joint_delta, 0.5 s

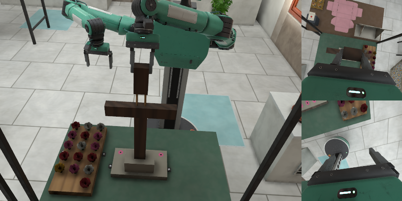R joints 12 103 7 131 -68 95 -139, 363 -413 1161, 0 0 -100, 0 -100 0, 110. L joints 121 -13 -86 41 -94 94 59, 703 -143 1383, 50 4 -86, 9 -100 0, 52. Torso joints 678. Base. Camera 1400 -43 1845, -76 -7 -65, -12 99 4

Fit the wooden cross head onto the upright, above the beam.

R501500500500500500500500 L490507496521499497513490 B500500500
